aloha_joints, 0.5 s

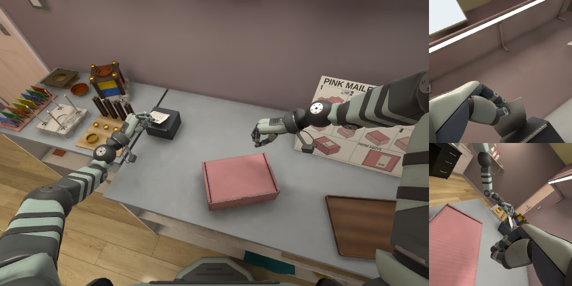R joints 124 18 -3 95 -46 -24 -67, 500 -139 182, -3 22 -97, 30 93 21, 0, tips 12 34 104, 18 41 105, 3 41 104, -11 42 102. L joints 55 37 72 40 -62 -22 -64, 648 244 131, 64 -63 -45, -48 13 -87, 0, tips 13 -35 103, 18 -42 105, 7 -43 104, -8 -35 48. Torso joints 767. Base. Head 0 54. Camera 128 1 709, 58 0 -81, 0 -100 0
[0.952, 0.654, 1.253, 0.704, -1.081, -0.392, -1.116, 0.00, 0.013, -0.035, 0.103, 0.018, -0.042, 0.105, 0.007, -0.043, 0.104, -0.008, -0.035, 0.048, 2.173, 0.322, -0.054, 1.666, -0.805, -0.416, -1.172, 0.00, 0.012, 0.034, 0.104, 0.018, 0.041, 0.105, 0.003, 0.041, 0.104, -0.011, 0.042, 0.102, 0.767, 0.000, 0.000, 0.000, 0.000, 0.949]

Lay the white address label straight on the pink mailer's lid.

[1.190, 0.806, 1.074, 1.083, -1.000, -0.228, -1.220, 0.00, 0.016, -0.051, 0.096, 0.017, -0.034, 0.101, 0.005, -0.034, 0.100, -0.008, -0.036, 0.047, 2.172, 0.322, -0.053, 1.665, -0.804, -0.416, -1.171, 0.00, 0.012, 0.037, 0.103, 0.018, 0.041, 0.105, 0.003, 0.040, 0.105, -0.011, 0.042, 0.102, 0.766, 0.000, 0.000, 0.000, -0.001, 0.949]
